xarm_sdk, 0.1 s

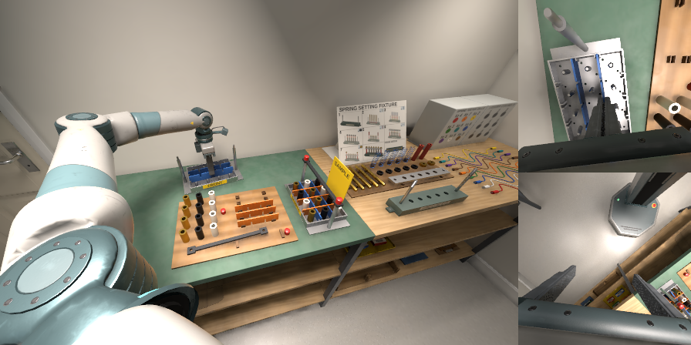R 444 -274 330, 0 0 -100, 0 100 0, 128. L 536 641 53, -1 0 -100, -51 -86 0, 3. Base. Head 37 39. Camera 123 53 602, 62 47 -63, 60 -80 0
right.set_servo_cartesian([444.0, -274.2, 329.6, -180.0, -0.1, 180.0])
right.set_gripper_position(850)
left.set_servo_cartesian([536.4, 641.4, 52.9, 179.8, 0.3, -30.6])
left.set_gripper_position(20)
base.move(0.0, 0.0, 0.0)
head.move(36.9, 38.9)

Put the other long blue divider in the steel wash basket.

right.set_servo_cartesian([443.7, -274.3, 329.4, -180.0, -0.1, 180.0])
left.set_servo_cartesian([536.1, 642.5, 43.4, 179.8, 0.3, -30.7])
left.set_gripper_position(0)
